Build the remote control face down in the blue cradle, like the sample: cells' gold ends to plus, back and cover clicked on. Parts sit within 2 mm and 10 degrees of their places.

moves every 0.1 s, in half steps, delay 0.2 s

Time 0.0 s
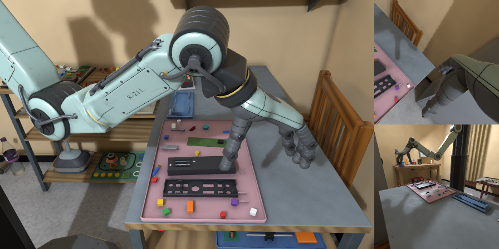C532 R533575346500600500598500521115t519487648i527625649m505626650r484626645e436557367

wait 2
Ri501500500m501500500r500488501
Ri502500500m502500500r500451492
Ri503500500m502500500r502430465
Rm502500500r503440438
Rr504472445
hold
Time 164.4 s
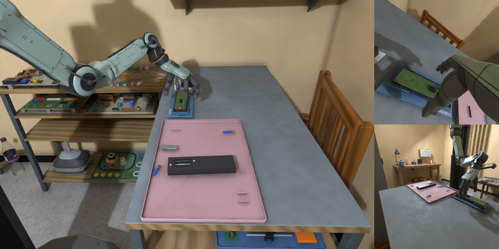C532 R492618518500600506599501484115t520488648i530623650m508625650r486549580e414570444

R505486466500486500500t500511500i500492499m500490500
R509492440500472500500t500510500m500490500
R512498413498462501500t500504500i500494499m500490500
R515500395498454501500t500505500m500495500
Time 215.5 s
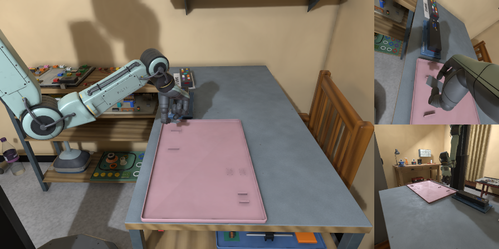C532 R485619459495598483557517580014t522533629i523579631m508554578r487551569e402581404

R513502616510548492500
R511502617508548491500
R511500617507548489500
R510500615507546489500
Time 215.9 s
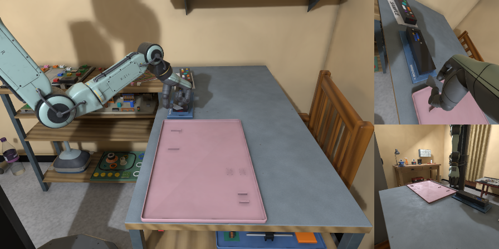C532 R488618485494599492583510556014t522533629i523579631m508554578r487551569e405578415

R511502611507544489500
R509500594505538490500
R508500578504532492500
R507500570502528493500
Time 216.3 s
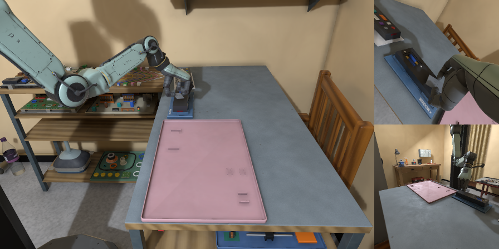C532 R490618510499600498597502524014t522533629i523579631m508554578r487551569e410571432

R504502562502524493500
R503506552502520495500
R504510543501518496500
R504510537501516496500
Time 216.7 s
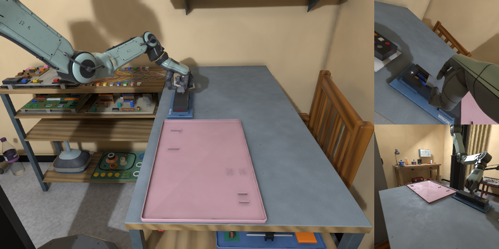C532 R492618526504600499600496502014t522533629i523579631m508554578r487551569e414560449

R502512525501510497500
R500512513502504499500
R501508502
hold
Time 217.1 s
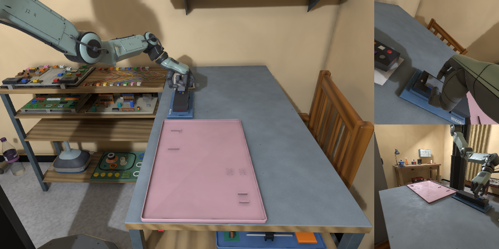C532 R493621535506600499599494490014t522533629i523579631m508554578r487551569e417548460

R499500498500500500500
hold
hold
R500502500499498498500
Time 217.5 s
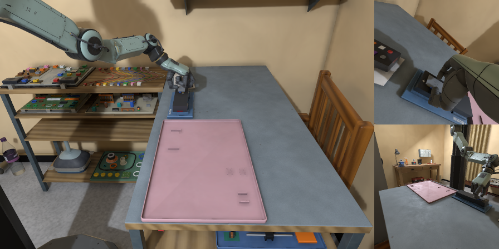C532 R493622535506600499599494489014t522533629i523579631m508554578r487551569e418547461

R502502499501496497500
R499504498
R499506498
R500504500499500498500
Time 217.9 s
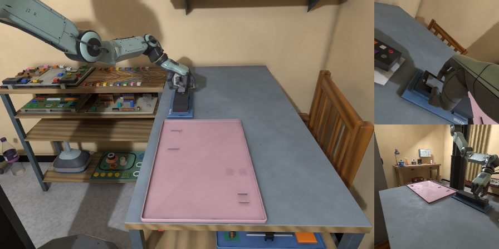C532 R493623535507600500599493491014t522533629i523579631m508554578r487551569e417548460

R501502502t500502499i501497498
R500502500t500501500i500499500
Rt500499500i500501500
hold
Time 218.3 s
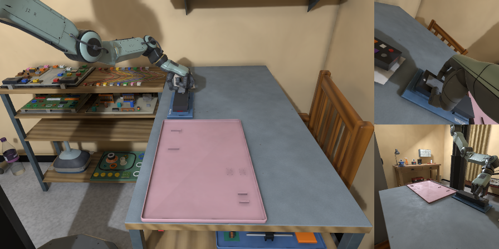C532 R493623535508600500599492491014t522533629i523579631m508554578r487551569e417548460

Rt500498500i500501500
Rt500498500i500502500
R500500500t500497501
hold
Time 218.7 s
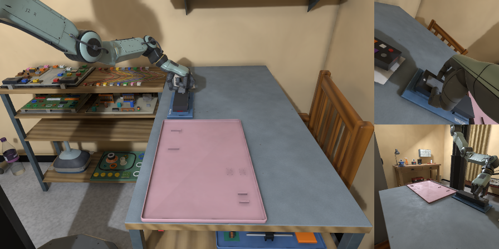C532 R493623535508600500599492491016t523532628i523580631m508554578r487551569e417549460

Rt500497501
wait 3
R500498500
Rt500501500i500498499m500499512r500497511
R500498500501500502500t500505500i501495500
hold
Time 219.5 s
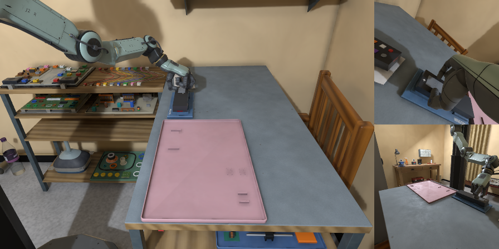C532 R493623535508600500599492491020t523529629i523582631m508554578r487551569e417549460

R502498499499500504500t500504500i501495500
Rt500503500i500495500
R501498502501500502500i500495500
R500500500501500504500t499502500i500495500
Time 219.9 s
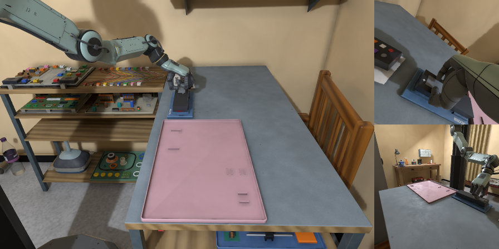C532 R493623535506600500599494491011t523534629i524576631m508553590r487548580e418548460

Rt500503500i501495500
R500500500499500504500t500504500
R500500500t500504500i500498500
Rt500503500
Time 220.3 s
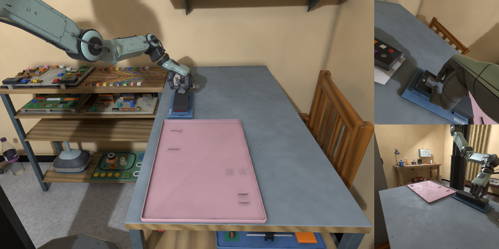C532 R493623535504600500600496491005t522537629i525570631m508553590r487548580e418548460

R500502500501500502500t500504500
R500504500t500501500
R502508499t500502499i501497499m500500499r500500499
R500510500t500503498i501496498m500499496r500500496
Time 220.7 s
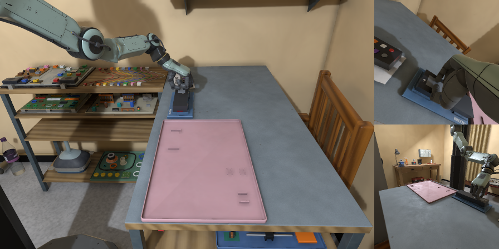C532 R493623535502600500600498491000t523542629i524569631m508553590r487548580e419547461

R499514498
R499518498m500500496r500500496
R499522498m500500496r500500497
R497526499m500500496r500500497
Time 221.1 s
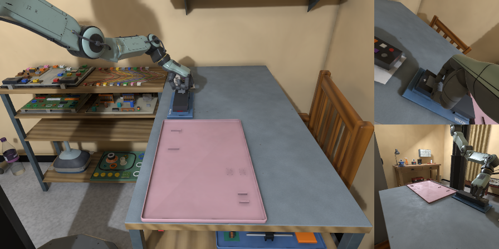C532 R493624535502600501600498491000t522544627i525565628m508552586r487548576e420546461

R497528499m500500496r500500497
R497532497
R497534497m500500497r500501497
R499536496
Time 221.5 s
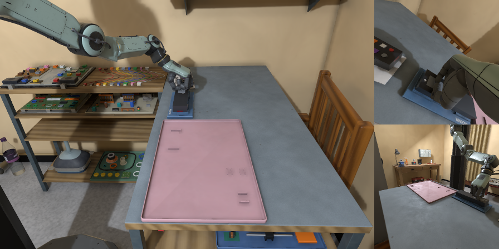C532 R493625535503600501600498491000t522544626i526564627m508552581r487548572e420544462

Rm500501498r500501498
R497536497r500502499
hold
hold
R497528497i499501503
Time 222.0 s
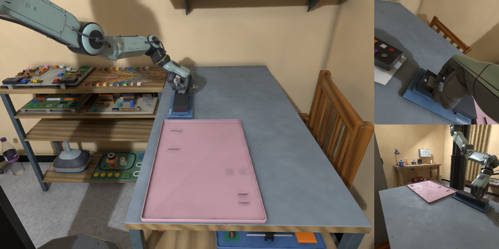C532 R493625536503600502600497491000t521544625i526564627m508553578r487550569e420543463

R497520497t501499502i499504503m500500502r500499502
R499512496t501495503i498509504m500499506r500499506
R497504497t501493503i498512504r500499506
R499498496t501492503i498513504m500497506r500499507
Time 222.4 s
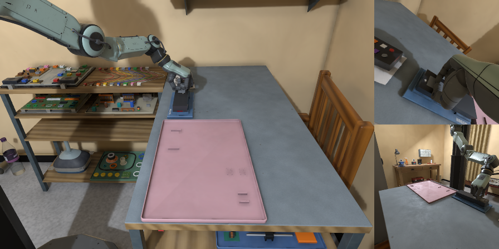C532 R493625536502600501600498491000t521544626i526564627m508553579r487550570e420545462

R499496496t501496503i499507503m500499505r500499505
R499492496t501495502i499507502m499501505r500499504
R499484498t500494500i498509501
R499470498t500492500i499508500
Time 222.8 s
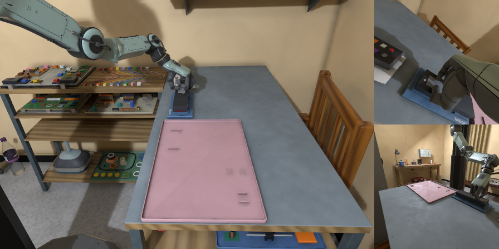C532 R493624535502600500600498491006t522538628i524575630m508550586r487549578e419546461

R496456495t499491499i499507499
R490444489t499491501i499506499
R486438484t500494500
R482436479t500497500i500502500
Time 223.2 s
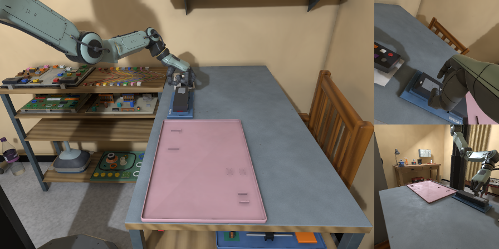C532 R492616534502600500600498491021t522528629i522585631m507553589r487549580e418549459

R477438476
R474444475
R477452476
R483466481
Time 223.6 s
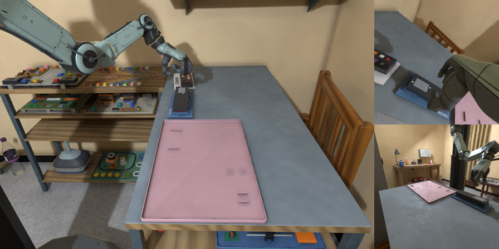C532 R488602529502600501600498491027t522524629i522588630m507553589r487549580e414556454

R490478489
R494492494
hold
hold
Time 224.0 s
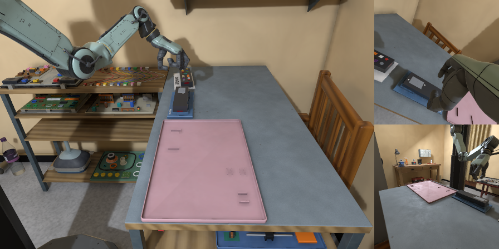C532 R485595526502600501600498491027t522524629i522588630m507553589r487549580e412559451

hold
hold
hold
hold
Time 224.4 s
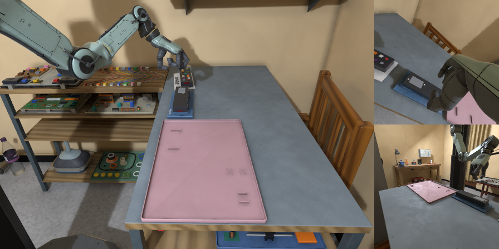C532 R484595526502600500600498491027t522524629i522588630m507553589r487549580e412559451

hold
hold
hold
hold
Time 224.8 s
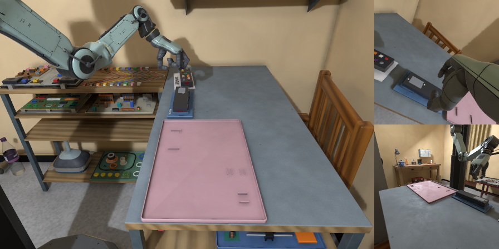C532 R484595526502600500600498491027t522524629i522588630m507553589r487549580e412559451

done
